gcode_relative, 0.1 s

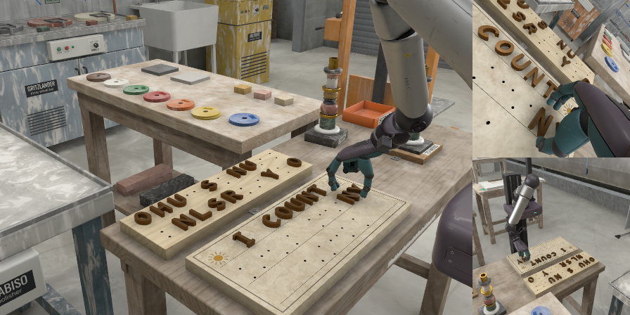R 474 -161 59, 0 0 -100, 97 25 0, 56, tips 15 11 124, 24 81 125, 6 81 125, -10 42 59, -22 40 53. Base. Camera -52 713 601, 66 -62 -43, -68 -73 1

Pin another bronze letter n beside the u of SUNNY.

G91 G1 X10.6 Y4.7 Z1.4 A0.0 B0.0 C0.0 S55.1
M100 (ring) -1.0 1.0 2.5
